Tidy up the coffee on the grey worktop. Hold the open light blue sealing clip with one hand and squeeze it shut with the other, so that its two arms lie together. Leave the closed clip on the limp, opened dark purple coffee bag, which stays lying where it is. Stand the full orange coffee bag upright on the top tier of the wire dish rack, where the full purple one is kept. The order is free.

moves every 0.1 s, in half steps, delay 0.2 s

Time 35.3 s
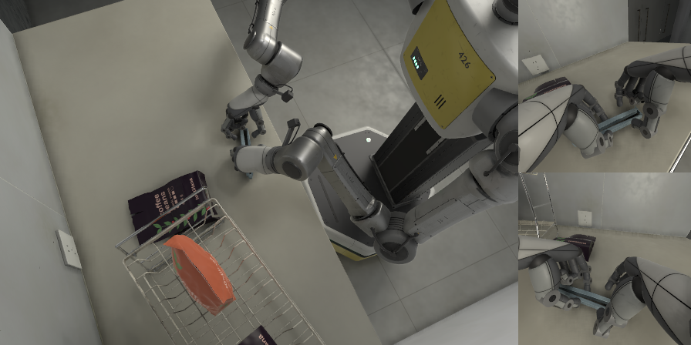C570 R509753370506588453401500487024t515523622i517578624m506547580r490543571e538718484 L511754359497592539600500506010t516466629i518429633m507451568r489454561e606750302

L504506499t498495498
Lt498494498
L504508499t498494498
L504510501t498494498
Lt498494498
L504512499t498494498
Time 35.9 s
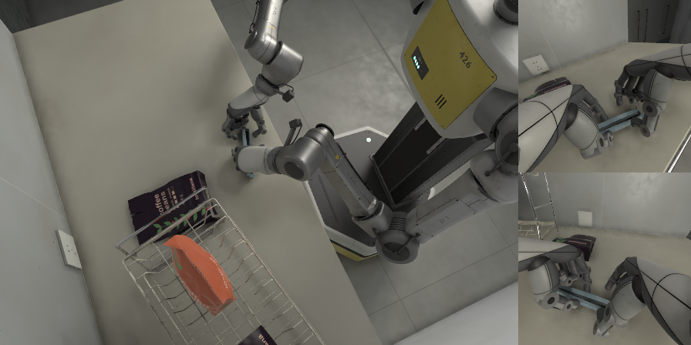C570 R509753370506588453401500487024t515523622i517578624m506547580r490543571e538718484 L512755359497592539600501506010t516466629i519430633m507451567r489454560e607750301

Lt498494498
Lt498494498
Lt498494498
Lt498494498
Lt498494498
Lt498494498
Lt498494498
Lt498494498
R502500498 Lt498494498
R504506499500498500500 Lt498494498
R508512502500496500500 Lt498494498
R506516501 Lt498494498
R502516498500498502500t500501500i500498500 Lt498494498
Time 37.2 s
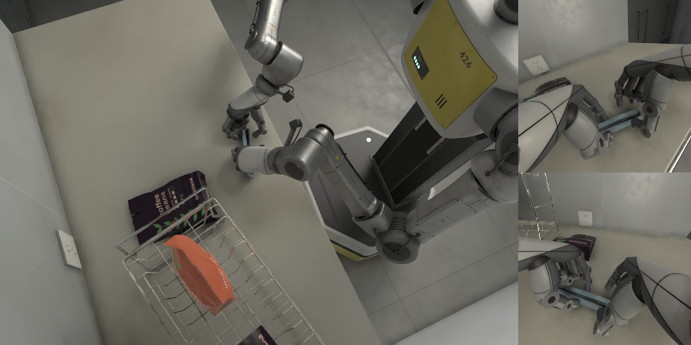C570 R509754370507588453401500486024t515523622i517578624m506547580r490543571e539718485 L511755358496592539600501506010t516467629i519430633m507451567r489454560e607750301

R502512498t501505500i501495500 Lt498494498
Ri501495500 Lt498494498
Ri501495500 Lt499494498
R500502498t500504500i500495500 Lt499494498
Rt500504500i500495500 Lt499494498
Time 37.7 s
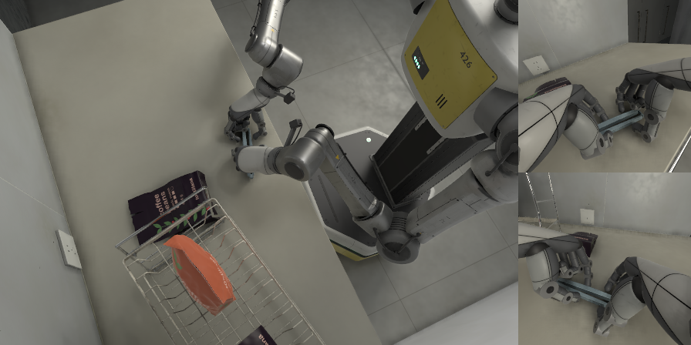C570 R510757370507588453401500485018t516527622i518574624m506547580r490543571e540719485 L511755358496592539600501506010t516467629i519430633m507451567r489454560e607750301

R500502498i500495500 Lt499494498
Rt501504500i501495500 Lt499494498
Rt500499500i501495500 Lt499494498
R500502498i501495500 Lt499494498
Rt500502500i500498499 Lt499494499
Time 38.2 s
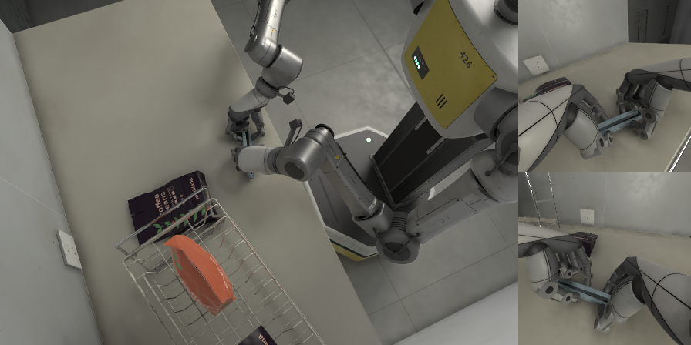C570 R510757370507588453401500485011t516530622i519568624m507547580r490543571e540719485 L511755358496592539600501506010t516466629i519430633m507451567r489454560e607750301

Rt500506499i500496498m500500497r500501498 Lt499494499
Rt501510498i501494496r500500497 Lt499494498
Rt501509498i501493497m500500496r500500497 Lt499494498
Rt500508498m500500497r500500497 Lt499495498
Rt500504500m500500497r500500497 L506512501t498497499
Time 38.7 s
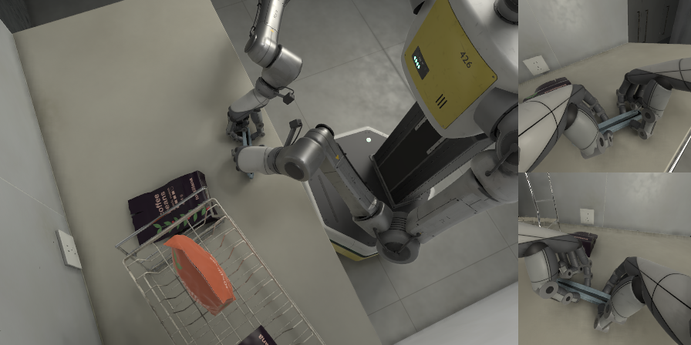C570 R509757370507588453401500485009t517531621i519566623m507547578r490544569e540719485 L511755358496592539600501506009t516466629i519430633m507451567r489454560e607750301

Rt500504500m500500497r500500497 Lt498497499
Rt500504500i501496499m500500497r500500497 Lt498497499
Rt500505499i501495498m500500497r500501497 Lt498496499
Rt500507498i501493497m500500497r500501497 Lt498496499
Rt500509497i501491496m500500497 L506512499t498496499
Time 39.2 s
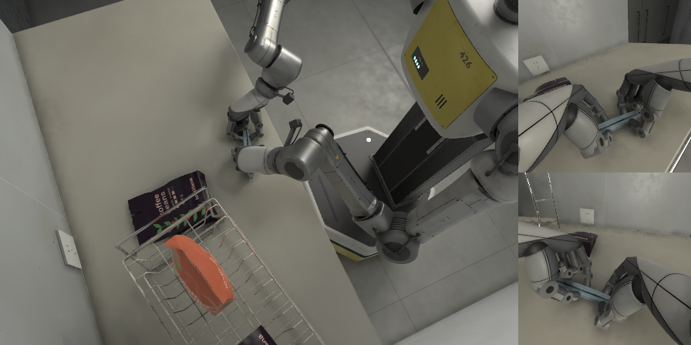C570 R509757370507588453401500485005t517534621i519564623m507547573r490544564e540719485 L511755358496592539600502506008t517465628i519431633m507451567r489454560e607750301

Rt500504499i501496498m500500497r499501498 Lt498496499
Rt500504500i501496499m500501498 Lt498496499
Rt500504500r500502499 Lt499496499
Rt500505499m500501499 Lt499497499
Rt500506498i501493497r500501500 Lt498497499
Rt500508498i501492496 Lt499497499
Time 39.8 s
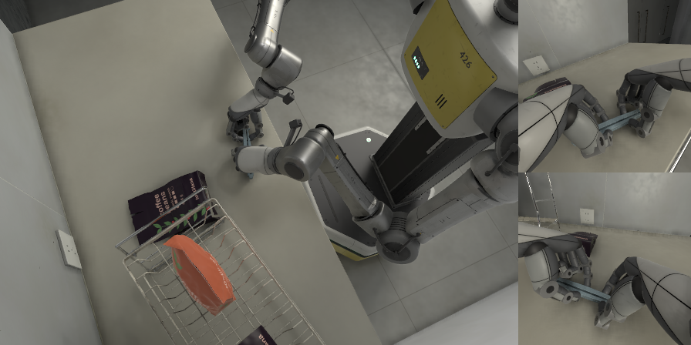C570 R509757370507588453401500485006t517534621i519564623m507548568r489547560e540719485 L511755358496592539600502506008t517465629i519431633m507451567r489454560e607750301

Rt500505498i501494497m500501499r500501499 Lt499498500i500505499
Rt499503499i500497499 L504504499t500499500i500502500
Rt499502499i500498499 L502496498t500500501i500500501
Rt499502500m500500501r500499501 L502492500i500500501
Rt500503500i501497499 L502486500t500501501i500499502
Rt500504500i501496499 L502472498i500499501
